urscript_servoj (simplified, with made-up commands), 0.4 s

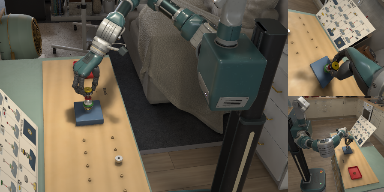R joints 118 47 -114 117 -99 48 -139, 512 -53 128, 0 0 -100, 82 58 0, 30, tips 15 24 125, 24 68 126, 7 70 126, -10 42 57, -22 41 52. Torso joints 635. Base. Camera 504 1054 894, -14 -80 -58, -99 13 7
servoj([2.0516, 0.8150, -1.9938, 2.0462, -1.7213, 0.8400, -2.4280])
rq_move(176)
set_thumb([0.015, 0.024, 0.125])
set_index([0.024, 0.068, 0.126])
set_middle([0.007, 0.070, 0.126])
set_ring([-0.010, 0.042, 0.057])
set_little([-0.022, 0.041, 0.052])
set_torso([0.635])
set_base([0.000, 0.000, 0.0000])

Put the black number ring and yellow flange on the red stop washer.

servoj([2.0162, 0.8145, -2.0076, 2.0550, -1.7812, 0.8189, -2.3955])
rq_move(215)
set_thumb([0.015, 0.026, 0.125])
set_index([0.024, 0.067, 0.126])
set_middle([0.007, 0.069, 0.126])
set_little([-0.021, 0.041, 0.052])
set_base([0.000, 0.000, -0.0002])
